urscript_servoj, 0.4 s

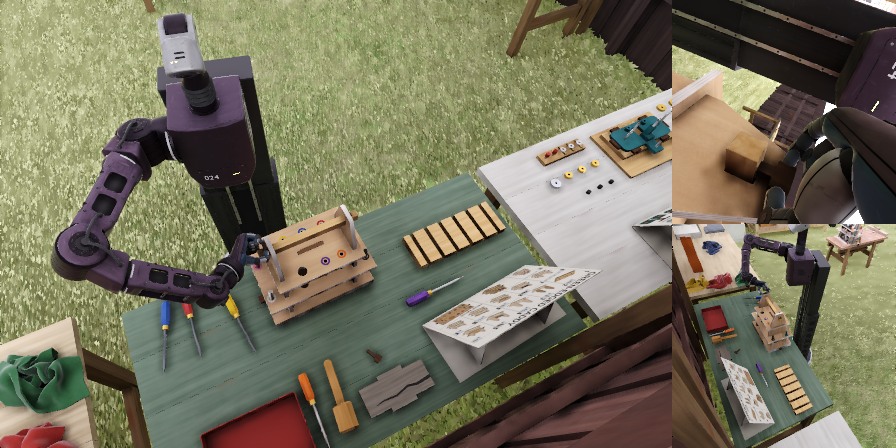R joints 102 22 -128 107 0 57 -14, 297 74 333, -21 88 -42, -97 -23 1, 11, tips 15 22 91, 15 54 91, 5 38 52, -8 37 47, -19 36 43. Torso joints 837. Base. Camera 807 134 1300, -48 11 -87, 21 98 1
servoj([1.7744, 0.3874, -2.2410, 1.8625, 0.0064, 0.9961, -0.2497])
rq_move(221)
set_thumb([0.015, 0.022, 0.091])
set_index([0.015, 0.054, 0.091])
set_middle([0.005, 0.038, 0.052])
set_ring([-0.008, 0.037, 0.047])
set_little([-0.019, 0.036, 0.043])
set_torso([0.837])
set_base([0.000, 0.000, 0.0000])

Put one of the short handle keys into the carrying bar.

servoj([1.7484, 0.3728, -2.2474, 1.8432, -0.0047, 0.9919, -0.2560])
rq_move(255)
set_thumb([0.015, 0.030, 0.088])
set_index([0.017, 0.045, 0.087])
set_ring([-0.008, 0.037, 0.046])
set_little([-0.018, 0.036, 0.043])
